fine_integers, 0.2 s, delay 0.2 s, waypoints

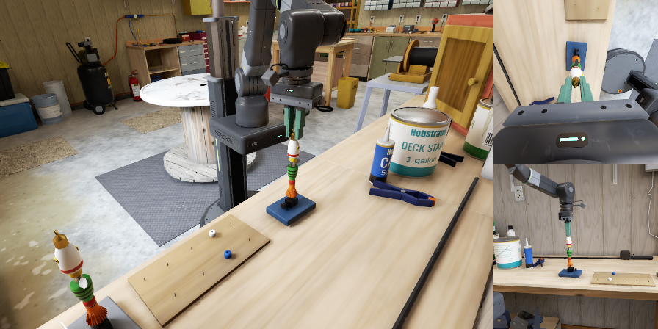R 564 -230 239, 0 0 -100, -97 -26 0, 15. Camera 1022 -670 495, -74 48 -48, 56 82 -4
56433,-22952,23910,-24892,19113,7,1509

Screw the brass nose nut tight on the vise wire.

56532,-22933,23851,-13917,28145,2,1165
